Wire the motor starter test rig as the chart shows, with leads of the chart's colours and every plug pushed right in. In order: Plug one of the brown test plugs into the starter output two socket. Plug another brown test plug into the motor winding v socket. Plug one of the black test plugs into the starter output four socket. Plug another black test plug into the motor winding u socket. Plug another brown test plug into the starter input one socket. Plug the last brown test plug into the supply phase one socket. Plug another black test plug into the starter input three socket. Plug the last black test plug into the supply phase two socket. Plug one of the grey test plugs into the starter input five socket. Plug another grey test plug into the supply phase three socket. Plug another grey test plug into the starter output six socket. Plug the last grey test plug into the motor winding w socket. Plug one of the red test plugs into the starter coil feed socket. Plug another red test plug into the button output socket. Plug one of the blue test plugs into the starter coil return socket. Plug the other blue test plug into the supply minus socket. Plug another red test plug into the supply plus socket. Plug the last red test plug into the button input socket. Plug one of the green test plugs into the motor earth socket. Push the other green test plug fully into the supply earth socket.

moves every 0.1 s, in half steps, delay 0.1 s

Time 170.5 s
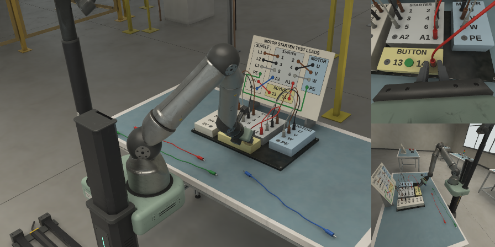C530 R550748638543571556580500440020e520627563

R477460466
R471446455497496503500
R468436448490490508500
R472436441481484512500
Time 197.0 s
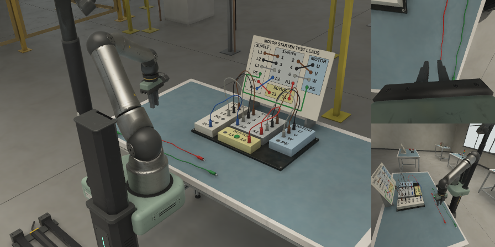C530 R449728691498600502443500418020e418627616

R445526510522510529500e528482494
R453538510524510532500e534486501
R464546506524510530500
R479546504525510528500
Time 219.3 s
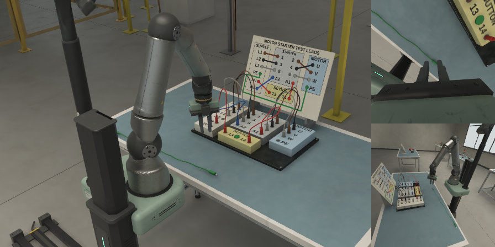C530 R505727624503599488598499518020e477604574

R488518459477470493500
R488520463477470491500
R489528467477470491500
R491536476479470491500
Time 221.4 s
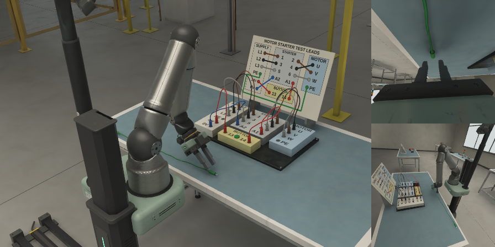C530 R509756604551572452568500573026e492626612

R502520498
R500508500
hold
hold
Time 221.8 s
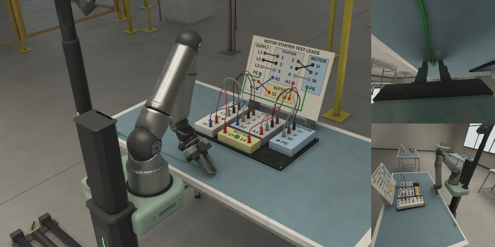C530 R510761603552570452568500573026e494632617

R500500500500500500474
hold
hold
hold
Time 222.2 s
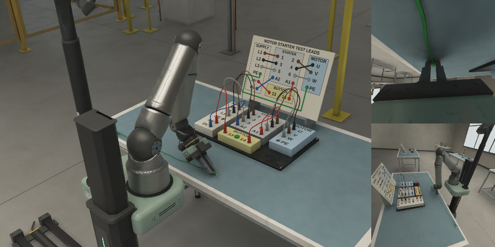C530 R510761604552570451568500573012e494632617

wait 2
R502488500
R503472503502500502500
R510446502509506508500
R518424502515510516500
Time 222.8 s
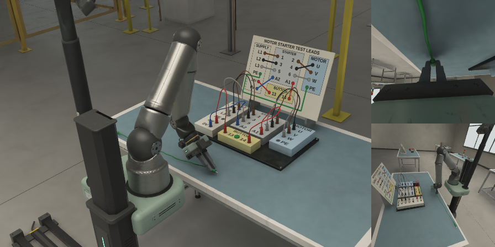C530 R510757604551572452569500573012e493629614

R525412497520514519500
R533410491522516521500
R540414484522516521500
R548418476522516519500
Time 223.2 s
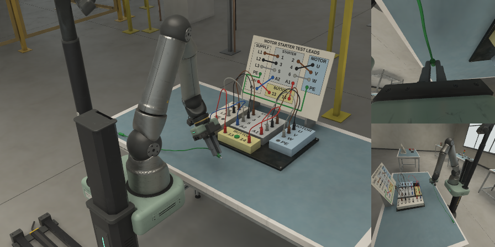C530 R517737603534585460576500565012e485610588

R555426471525516518500
R563436465525516518500
R572450460525516518500
R578462460527516518500
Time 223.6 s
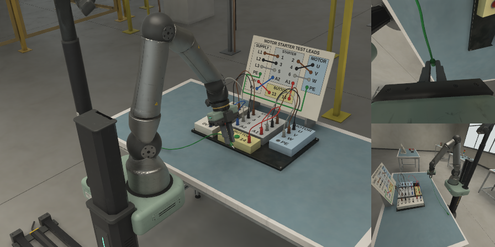C530 R529722596518595474584499554012e473602569

R585476465527516516500
R589490474528514514500
R590506493528514514500
R588518509528516512500e589530476
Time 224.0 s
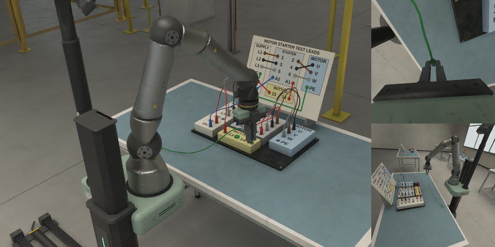C530 R548718589503600493590500544012e479603564

R580524530528516510500
R572524546530516511500
R561522560531516509500
R553518567531516509500
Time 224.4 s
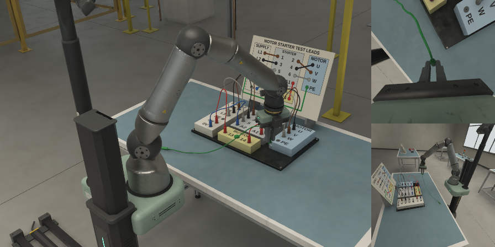C530 R565723597495599515595500533012e499611559

R545514575531516509500
R538514578531516507500
R532516581532518505500
R525516581532518505500
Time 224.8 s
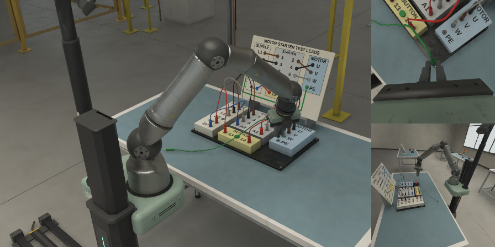C530 R575726612492592538598500520012e512619557

R519520582532516505500
R515526581532516503500
R509534573532516503500
R503538560528514502500
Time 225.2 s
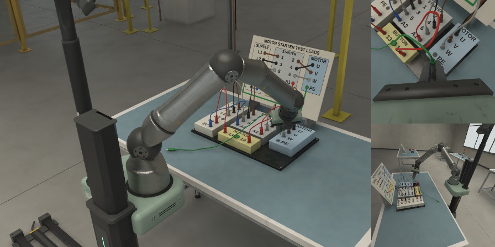C530 R580731630496580559600499508012e522628554

R499540543522510501500
R496540528514506501500
R497530516506504499500
R499518506
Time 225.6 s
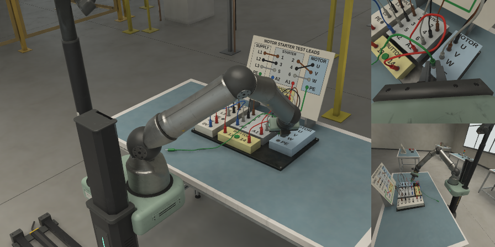C530 R580740637500571570600500501012e530639548

R498508502
hold
R498502502
hold
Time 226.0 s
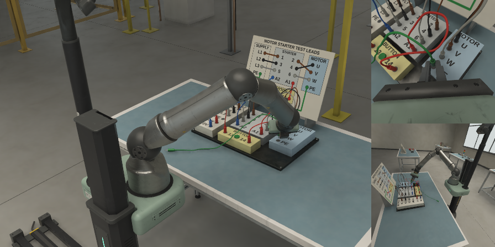C530 R580741638500571571600499500012e532641547

hold
hold
R498506500500498502500
R498510502
R500512502
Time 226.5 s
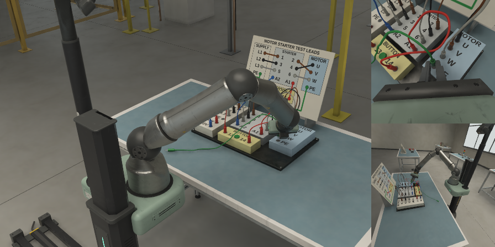C530 R580742638499571570600500501012e532642547

R502512500
R502512500
R500512500
R498514500
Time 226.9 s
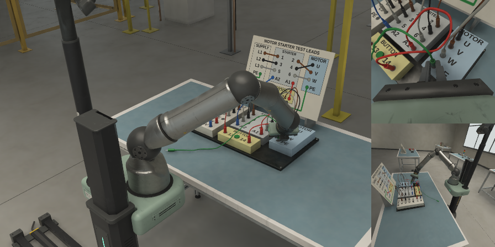C530 R580745638499571570600500501012e533644547

R498516500
R498520500498500502500
R498522500
R498524500
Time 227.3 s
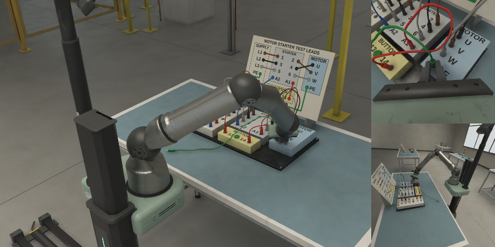C530 R580747638499571571600500501012e534645547

R498522500
hold
hold
R498512498
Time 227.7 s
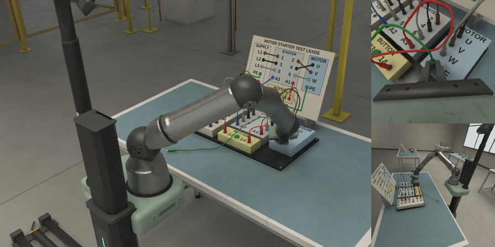C530 R580748638499570571600500501012e535647546

R498504498
hold
hold
R498504500498500500514
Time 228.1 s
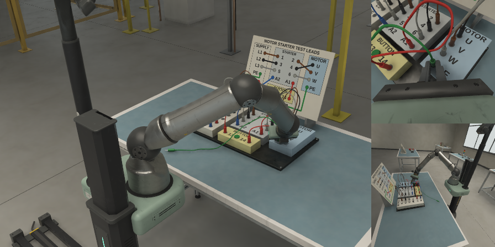C530 R580748638499571571600500501012e535646547

R498504500498500500508
hold
hold
hold
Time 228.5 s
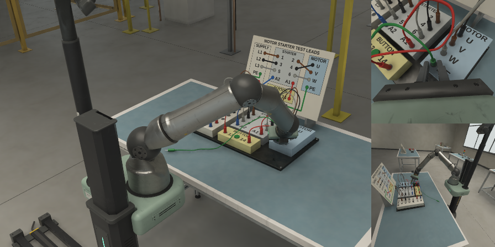C530 R580748638499571570600500501020e535646547

hold
R500490490
R501476478
R501458459
R499444449496504501500
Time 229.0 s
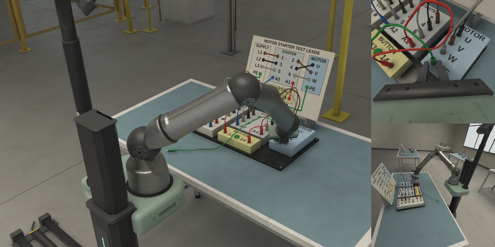C530 R580746636500572570600500501020e533644546

R499434440487512501500
R497430440479520502500
R490428443475524503500
R478426448474526505500
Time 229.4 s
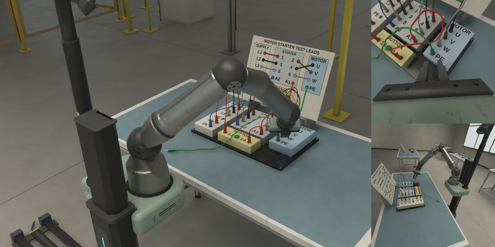C530 R580732623505577563600500492020e521628545

R459430461474528507500
R439440470472530506500
R422454481472528508500
R413468487473528511500
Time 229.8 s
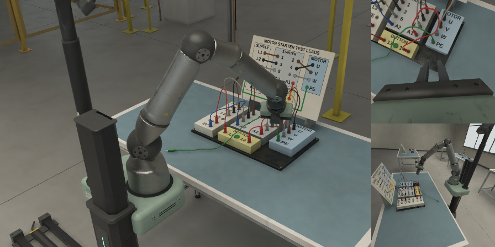C530 R571717614513588545596500471020e499610556

R409480493475528511500
R404486498477530511500
R405494506477530513500
R405500512476528515500
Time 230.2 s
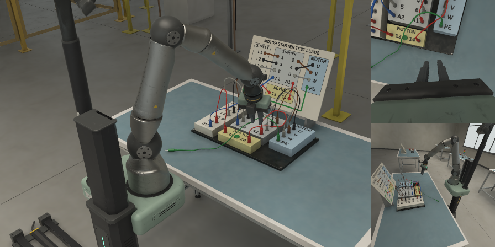C530 R551712612514596525587500451020e478602564

R408506519478528518500
R409510525480530518500
R411516532482530519500
R412520536482530519500
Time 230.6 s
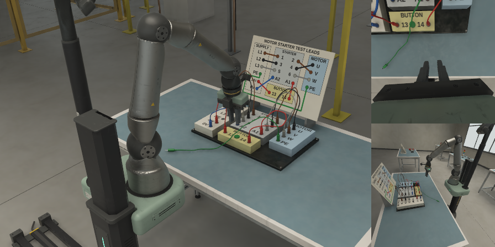C530 R531712616506600507574500433020e470601567

R413522541484530519500
R419524544485530521500
R423528545487530522500
R424530547487530522500
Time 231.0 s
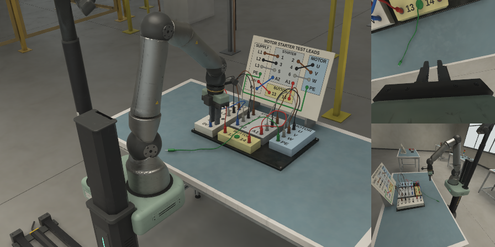C530 R512717625492599494557500418020e473602573

R424532549489530522500
R426536549491530523500
R428538550493530523500
R432542549495532523500
